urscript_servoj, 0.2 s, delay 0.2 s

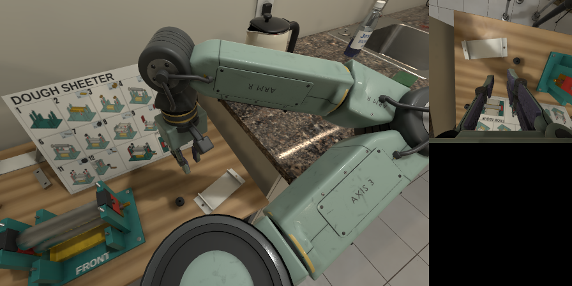R joints 59 103 -59 140 -57 99 -132, 474 69 961, -2 -1 -100, -63 78 0, 26. Torso joints 617. Base. Head 2 52. Camera 231 2 1339, 62 2 -79, 3 -100 0
servoj([1.0245, 1.8032, -1.0327, 2.4408, -0.9901, 1.7268, -2.3000])
rq_move(201)
set_torso([0.617])
set_base([0.000, 0.000, 0.0000])
set_head([0.0274, 0.9071])

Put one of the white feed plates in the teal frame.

servoj([1.2638, 1.6563, -1.1619, 2.4439, -1.1839, 1.7696, -2.6467])
set_base([0.000, 0.000, -0.0001])
